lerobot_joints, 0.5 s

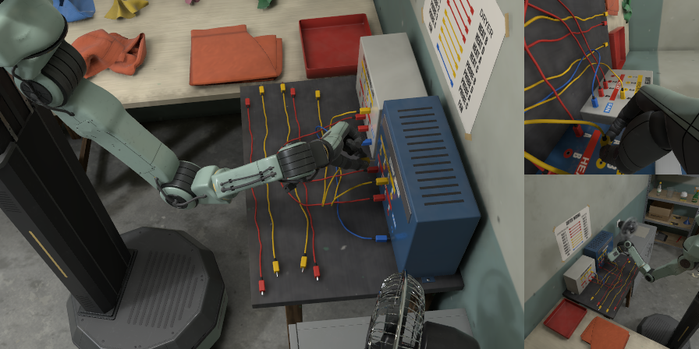R joints 6 29 99 48 -89 -107, 738 99 134, 75 13 -64, -18 98 0, 0, tips 20 42 148, 22 69 150, 8 54 76, -14 51 67. Torso joints 592. Base. Camera 713 -761 1222, -16 58 -80, 98 17 -7
{"j1.pos": 5.6, "j2.pos": 28.6, "j3.pos": 99.1, "j4.pos": 48.1, "j5.pos": -88.9, "j6.pos": -106.9, "grip.pos": 0, "thumb_x.pos": 19.7, "thumb_y.pos": 42.1, "thumb_z.pos": 148.4, "index_x.pos": 21.8, "index_y.pos": 69.3, "index_z.pos": 150.2, "middle_x.pos": 8.1, "middle_y.pos": 54.0, "middle_z.pos": 76.0, "ring_x.pos": -13.5, "ring_y.pos": 51.4, "ring_z.pos": 67.2, "t1.pos": 592.4, "forward.pos": 0.0, "left.pos": 0.0, "turn_left.pos": 0.0}

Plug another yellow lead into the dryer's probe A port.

{"j1.pos": 2.6, "j2.pos": 28.9, "j3.pos": 96.2, "j4.pos": 48.3, "j5.pos": -87.1, "j6.pos": -108.5, "grip.pos": 0, "thumb_x.pos": 21.7, "thumb_y.pos": 48.1, "thumb_z.pos": 146.4, "index_x.pos": 22.8, "index_y.pos": 61.2, "index_z.pos": 148.2, "middle_x.pos": 8.1, "middle_y.pos": 53.4, "middle_z.pos": 75.7, "ring_x.pos": -13.5, "ring_y.pos": 50.6, "ring_z.pos": 67.8, "t1.pos": 592.3, "forward.pos": 0.0, "left.pos": 0.0, "turn_left.pos": 0.0}
